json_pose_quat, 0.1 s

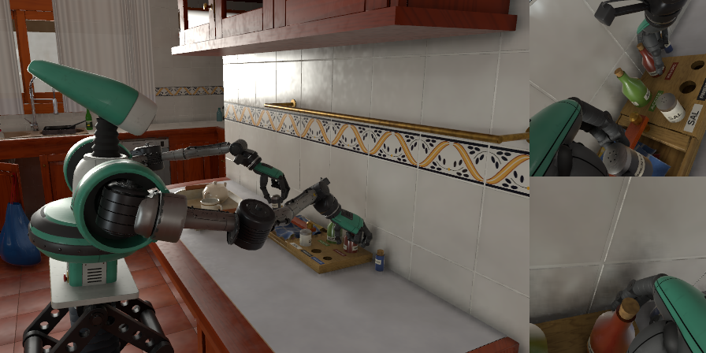R 743 -77 60, 22 25 -94, 79 -62 2, 60, tips 15 9 124, 24 84 125, 6 84 125, -10 39 65, -22 39 60. L 601 166 156, 12 -10 -99, -80 59 -16, 24, tips 15 -26 124, 24 -65 125, 6 -65 125, -10 -43 56, -22 -42 51. Base. Camera -87 -1137 591, 43 87 -23, 90 -45 -1
{"right": {"position": [0.743, -0.077, 0.060], "rotation": [0.064, -0.886, -0.432, -0.157], "gripper": 0.060, "thumb": [0.015, 0.009, 0.124], "index": [0.024, 0.084, 0.125], "middle": [0.006, 0.084, 0.125], "ring": [-0.010, 0.039, 0.065], "little": [-0.022, 0.039, 0.060]}, "left": {"position": [0.601, 0.166, 0.156], "rotation": [0.032, -0.449, 0.890, -0.073], "gripper": 0.024, "thumb": [0.015, -0.026, 0.124], "index": [0.024, -0.065, 0.125], "middle": [0.006, -0.065, 0.125], "ring": [-0.010, -0.043, 0.056], "little": [-0.022, -0.042, 0.051]}, "base": [0.000, 0.000, 0.000]}

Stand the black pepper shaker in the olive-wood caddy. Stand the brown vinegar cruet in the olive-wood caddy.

{"right": {"position": [0.743, -0.078, 0.061], "thumb": [0.016, 0.009, 0.124], "ring": [-0.010, 0.039, 0.066], "little": [-0.021, 0.039, 0.060]}, "left": {"gripper": 0.009, "thumb": [0.017, -0.047, 0.118], "index": [0.022, -0.053, 0.122], "middle": [0.006, -0.056, 0.122], "ring": [-0.010, -0.042, 0.056]}}
